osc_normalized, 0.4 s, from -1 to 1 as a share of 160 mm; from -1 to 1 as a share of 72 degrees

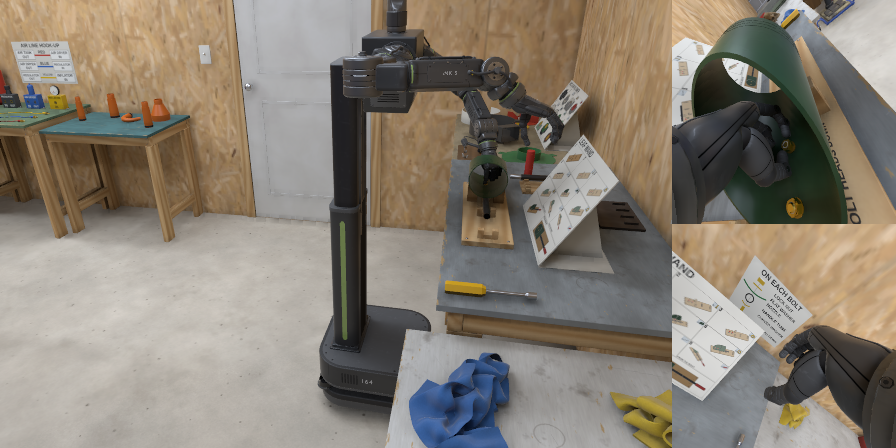R 461 -438 1251, 21 0 -98, 98 1 21, 45, tips 12 11 105, 18 67 105, 3 68 105, -11 68 102, -23 70 92. L 382 69 941, 0 0 -100, -31 95 0, 5, tips 7 -27 90, 23 -51 91, 6 -37 59, -8 -34 53, -18 -34 47. Base. Camera 270 -1672 1595, -23 87 -43, 97 24 -3

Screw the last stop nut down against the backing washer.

[0.000, 0.000, 0.000, 0.000, 0.000, 0.000, -0.10, 0.000, 0.000, 0.000, 0.000, 0.000, 0.000, 0.000, 0.000, 0.000, 0.000, 0.000, 0.000, 0.000, 0.000, 0.000, 0.000, 0.000, 0.000, 0.000, 0.000, 0.000, 0.93, 0.032, -0.025, -0.009, -0.026, 0.035, -0.008, 0.000, 0.000, 0.000, 0.000, 0.000, 0.000, 0.000, 0.000, 0.000, 0.000, 0.000, 0.000]
